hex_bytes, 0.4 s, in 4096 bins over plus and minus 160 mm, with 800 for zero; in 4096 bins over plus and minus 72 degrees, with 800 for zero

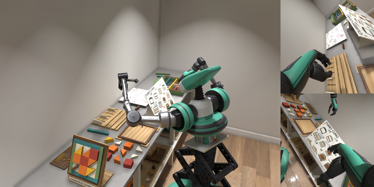R 389 783 1802, 1 100 -1, -100 1 1, 96, tips 15 -12 123, 21 106 124, 4 106 125, -13 107 122, -28 104 102. L -131 809 1675, -15 99 4, -9 2 -100, 19, tips 15 -30 125, 24 -64 126, 6 -63 126, -9 -41 66, -22 -39 60. Base. Camera 1089, 0 43 90, 100 0 0

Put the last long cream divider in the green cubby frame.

8008008008008008000008008008008008008008008008008008008008008008004F18B1B5B83A72D8A9CE0800800800800800800800800800800800800800800800800800800
